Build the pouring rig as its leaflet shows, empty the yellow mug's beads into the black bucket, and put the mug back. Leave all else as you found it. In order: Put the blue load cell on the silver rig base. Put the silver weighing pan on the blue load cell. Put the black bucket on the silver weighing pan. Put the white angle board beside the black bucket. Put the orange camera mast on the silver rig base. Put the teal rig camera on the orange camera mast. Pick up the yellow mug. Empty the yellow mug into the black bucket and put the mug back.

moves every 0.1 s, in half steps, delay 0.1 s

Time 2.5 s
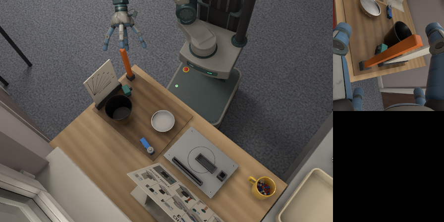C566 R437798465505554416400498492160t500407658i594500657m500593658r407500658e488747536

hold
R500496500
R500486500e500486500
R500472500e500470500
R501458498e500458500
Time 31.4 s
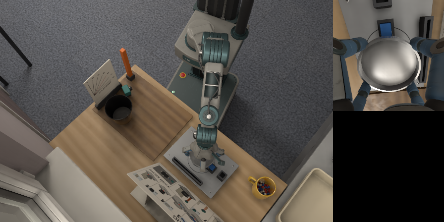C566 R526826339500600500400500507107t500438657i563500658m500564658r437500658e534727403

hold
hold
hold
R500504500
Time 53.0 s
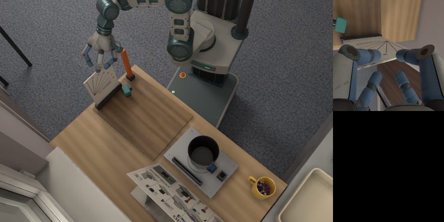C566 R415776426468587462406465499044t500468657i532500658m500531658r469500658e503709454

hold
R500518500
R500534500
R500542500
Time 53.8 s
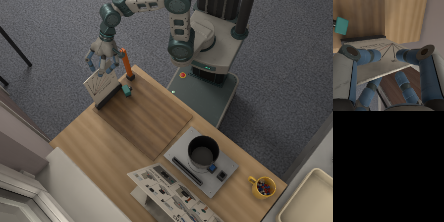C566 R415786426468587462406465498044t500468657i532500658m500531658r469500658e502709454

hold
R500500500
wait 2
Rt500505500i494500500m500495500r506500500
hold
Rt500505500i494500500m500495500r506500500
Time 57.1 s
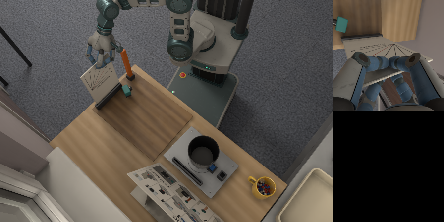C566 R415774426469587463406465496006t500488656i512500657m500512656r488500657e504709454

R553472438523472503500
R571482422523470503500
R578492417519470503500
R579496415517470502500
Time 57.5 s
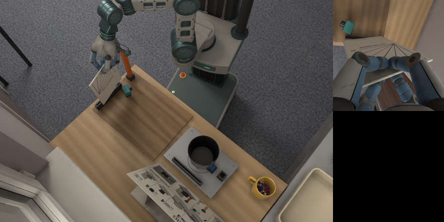C566 R425769415473592471410465474006t500488656i512500657m500512656r488500657e511709452

R578498417514468503500
R581498416510466503500
R581496419508466502500t500521487
R580496418507466504500
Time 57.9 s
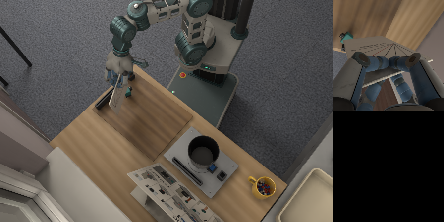C566 R442768397477594474419467451006t500488656i512500657m500512656r488500657e518709449

R580498418505466503500e523500483
R581500419503466504500
R580500418501466503500
R580502418500464500500
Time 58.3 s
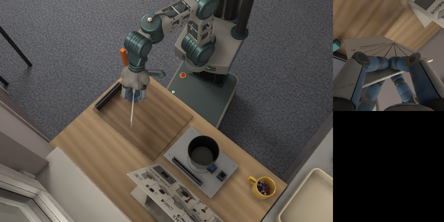C566 R459768380482595473434468432006t500488656i512500657m500512656r488500657e523709446

R578504417498464499500
R577504419498466499500
R577502419497466496500
R576502416497464494500
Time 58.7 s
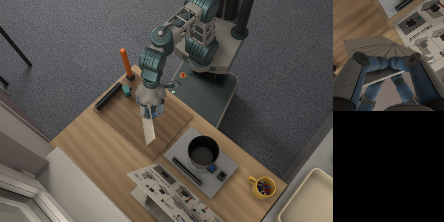C566 R475769362489595470454468417006t500488656i512500657m500512656r488500657e523710441

R574502415496464491500
R573500417494466486500
R569498417493466483500
R558502424493466478500
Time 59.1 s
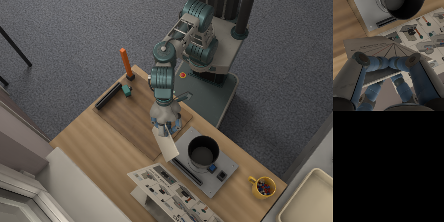C566 R492769345503594467474469409006t500488656i512500657m500512656r488500657e517712431

R551508434492466476500
R537520452491470475500i465499473r535499473
R524528467491472475500
R513534484493480478500
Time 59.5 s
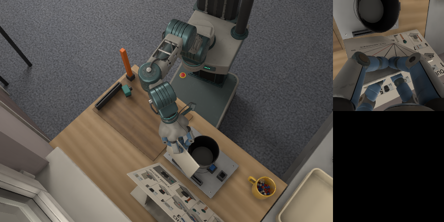C566 R504771331523591466491467406006t500488656i512500657m500512656r488500657e502719416

R500534496495488484500
R497522501496494491500
hold
hold
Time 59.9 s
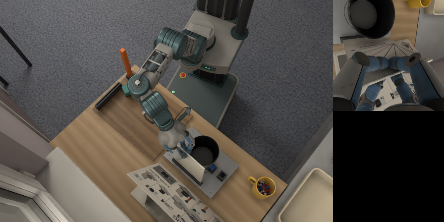C566 R506777328537586466497464407006t500488656i512500657m500512656r488500657e496723412

hold
R499498502
R499500502
R497504501
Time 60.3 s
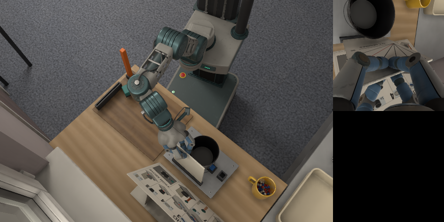C566 R506777328537586465497464407006t500488656i512500657m500512656r488500657e496723413

R497504501
Ri465499473r535499473
R499500502i465499473r535499473
Rt500520487i465499473r535499473
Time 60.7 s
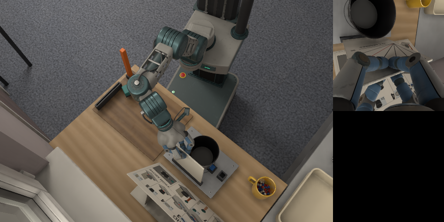C566 R505778328537586465497464407006t500488656i512500657m500512656r488500657e496723413

Ri465499473r535499473
Rt500520488i465499473r535499473
Ri465499473r535499473
R501500498i465499473r535499473
R501504498i465499473r535499473
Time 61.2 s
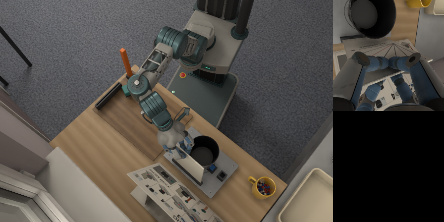C566 R505778328537586465497464407006t500488656i512500657m500512656r488500657e496723413

R500506500i465499473r535499473
R500506500i465499473r535499473
R500504500i465499473r535499473
Ri465498473r535498473
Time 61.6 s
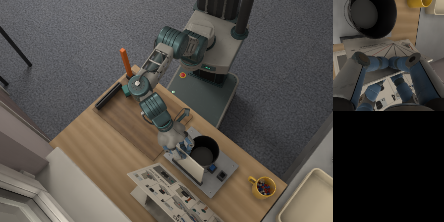C566 R505779328537586465497464407006t500488656i512500657m500512656r488500657e496723413

R499500502i465498473r535498473
Ri465498473r535498473
Ri465498473r535498473
Ri465498473r535498473
R500504500i465498473r535498473
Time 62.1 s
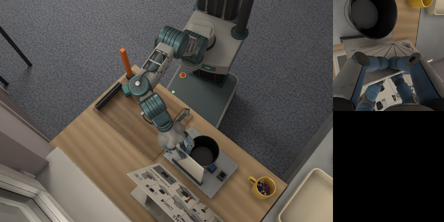C566 R505779328537586465497464407006t500488656i512500657m500512656r488500657e497723413

R500516500i465498473r535498473
R500524500i465498473r535498473
R500522500i465498473r535498473
R499518502i465498473r535498473
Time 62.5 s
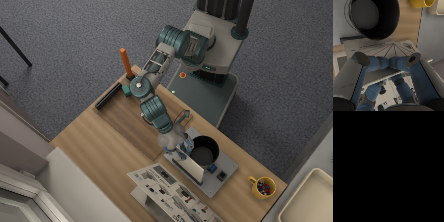C566 R505783328537586466497464407006t500488656i512500657m500512656r488500657e498722414

R501514503i465498473r535498473
R500510500i465498473m499468476r535498473
Ri464498473m499468476r535498473
Ri464498473m499468476r535498473
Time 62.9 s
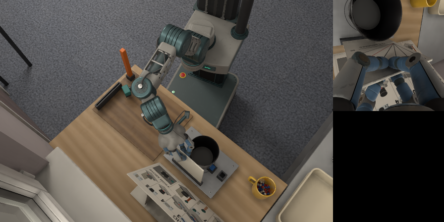C566 R505785328537586465497463407006t500488656i512500657m500512656r488500657e499722414

Ri464498473m499468476r535498473
Ri464498473m499468476r535498473
R500506500t500515492i472498481m499475483r528498481
Rt500505498i490499495m500491496r510499495
Rt500499500i501500500m500501500r499500500
R500506500t500497500i503500500m500503500r497500500
Rt500495499i505500499m500505499r495500499
Rt500484500i517500499m500516500r483500499
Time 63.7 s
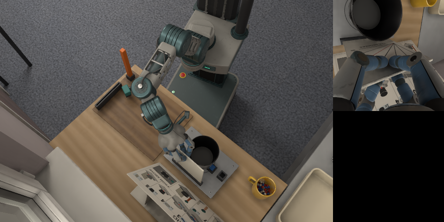C566 R505785328537586465497464407012t500485656i515500658m500516657r485500658e499722414

Rt500482501i519500499m500518500r481500499
Rt500490501i511500500m500511501r488500500
Rt500498501m500503501r497500501
Ri499500501
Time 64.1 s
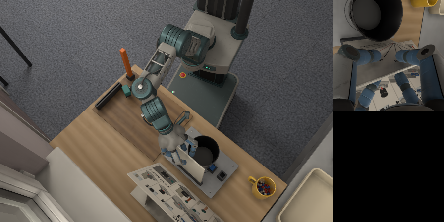C566 R505786328537586465497464407043t500469657i531500657m500531657r469500657e499722414

Rt500501500
Rt500501500i499500500m500499500r501500500
hold
R500496500
R500490500
R500474500
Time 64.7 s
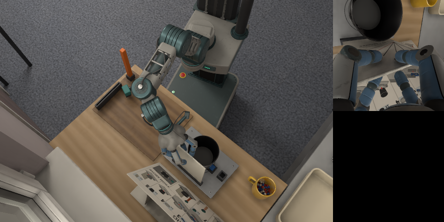C566 R505785328537586465497464407040t500471657i530500657m500530658r470500658e499722414

R500458500
R500450500
R500456500
R498474499
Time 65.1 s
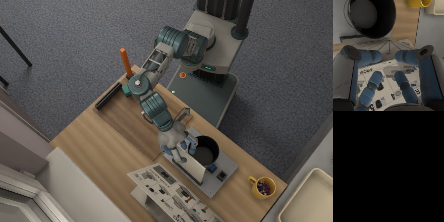C566 R505777328537586465497464407040t500471657i530500657m500530658r470500658e496723413

hold
hold
hold
hold
R498486508500498509500t500497500i503500500m500503500r498500500
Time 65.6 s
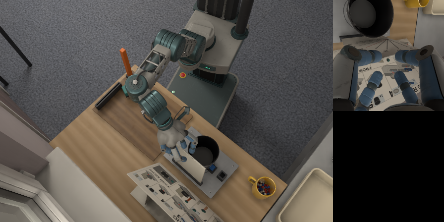C566 R505775328537586465497464407040t500471657i530500657m500530658r470500658e493725411

R496472516499498520500
R488468535498498529500r498500500e565458544
R480476555500496534500e594448566
R470486574501494537500e607448584
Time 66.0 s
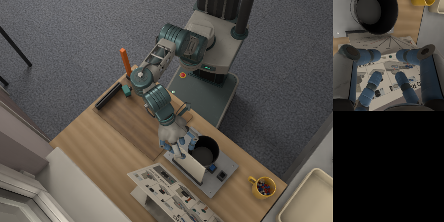C566 R503771331527590465502463407045t500468657i532500657m500532658r468500658e500720416

R463494591503494538500
R455500603504492536500
R451502605506490532500
R447502605506490531500
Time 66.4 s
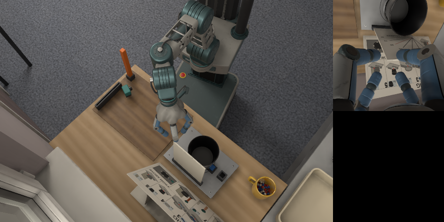C566 R496769349507594466516465408046t500468657i533500657m500533658r468500658e520711434

R445500604507488526500
R445500604508486523500
R441498602509486521500
R441498602510486519500
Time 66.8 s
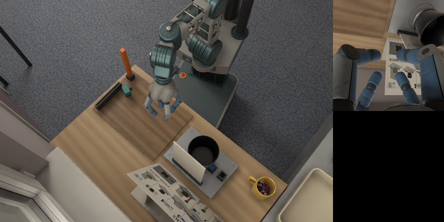C566 R484769370493595469530472409046t500468657i533500657m500533658r468500658e531709448

R441498602511484517500
R441502602513484514500
R440502602512484511500
R440504600512482511500
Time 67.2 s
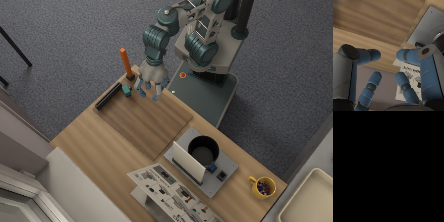C566 R472769391485595474543482411046t500468657i533500657m500533658r468500658e537711454

R440504600512482511500e507508490
R442504601513482509500
R442502601513484509500
R440502602516484508500
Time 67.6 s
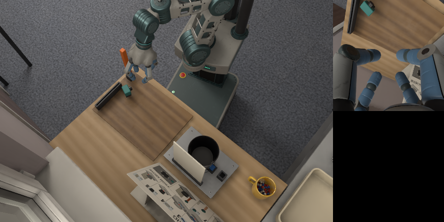C566 R460770412481596479555493417046t500468657i533500657m500533658r468500658e538713453

R440500602516484508500
R442498601516484508500
R443498599516484508500
R444506597518486509500
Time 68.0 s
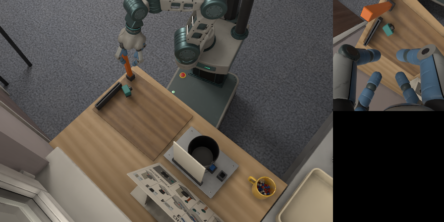C566 R448770433477596486565505424046t500468657i533500657m500533658r468500658e533714450

R451518589518486509500
R467532562516488508500
R481540531512492507500
R495530509509496505500
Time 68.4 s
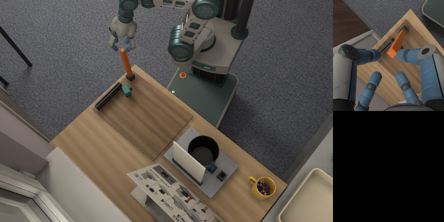C566 R438774451473596494572516433046t500468657i533500657m500533658r468500658e527713450

hold
hold
hold
hold
